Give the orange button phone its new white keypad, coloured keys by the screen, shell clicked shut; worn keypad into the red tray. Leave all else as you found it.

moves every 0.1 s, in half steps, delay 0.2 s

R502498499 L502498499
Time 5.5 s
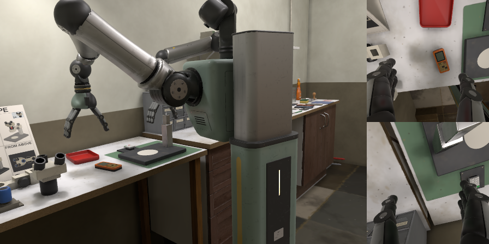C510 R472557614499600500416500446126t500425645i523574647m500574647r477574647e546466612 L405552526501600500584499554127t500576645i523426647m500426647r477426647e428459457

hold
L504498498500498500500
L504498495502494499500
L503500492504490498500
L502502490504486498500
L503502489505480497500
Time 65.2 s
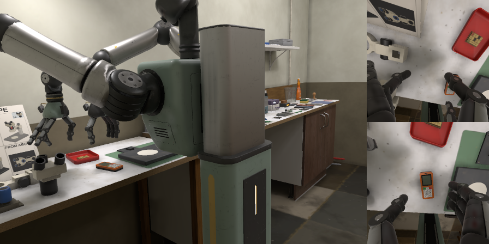C510 R417560532501600503554497584085t500448645i523550647m500550647r477551647e484460556 L380559521500600500554500584070t500544644i523397629m500457645r477397629e386470448

hold
hold
hold
hold
hold
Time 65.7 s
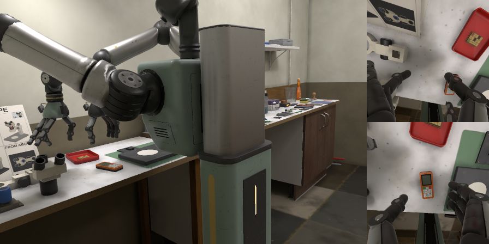C510 R417560532501600503554497584085t500448645i523550647m500550647r477551647e484460556 L380559521500600500554500584070t500544644i523397629m500457645r477397629e386470448

R502498499
done
